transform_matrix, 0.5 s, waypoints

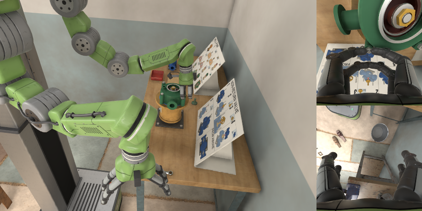R 445 -360 307, 0 -1 -100, 96 28 0, 126, tips 18 -82 142, 18 82 142, -18 82 142, -18 -82 142. L 594 231 209, 17 -1 -98, 9 100 1, 8, tips 19 11 130, 18 -13 130, -18 -5 129, -18 5 129. Base. Camera 511 -654 836, -6 78 -62, 99 11 5
right matrix: -0.276 0.961 -0.001 0.445 0.961 0.276 -0.011 -0.360 -0.010 -0.004 -1.000 0.307; gripper: 0.126; thumb: 0.018 -0.082 0.142; index: 0.018 0.082 0.142; middle: -0.018 0.082 0.142; ring: -0.018 -0.082 0.142
left matrix: -0.981 0.089 0.175 0.594 0.089 0.996 -0.009 0.231 -0.175 0.007 -0.985 0.209; gripper: 0.008; thumb: 0.019 0.011 0.130; index: 0.018 -0.013 0.130; middle: -0.018 -0.005 0.129; ring: -0.018 0.005 0.129
base: 0.000 0.000 0.000

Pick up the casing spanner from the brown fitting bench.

right matrix: -0.268 0.963 0.000 0.445 0.963 0.268 -0.010 -0.360 -0.010 -0.003 -1.000 0.307; thumb: 0.018 -0.083 0.141
left matrix: -0.888 0.433 0.153 0.591 0.427 0.901 -0.074 0.224 -0.170 -0.001 -0.985 0.209; gripper: 0.000; thumb: 0.018 -0.006 0.118; index: 0.018 0.013 0.111; middle: -0.018 0.019 0.110; ring: -0.018 -0.019 0.110
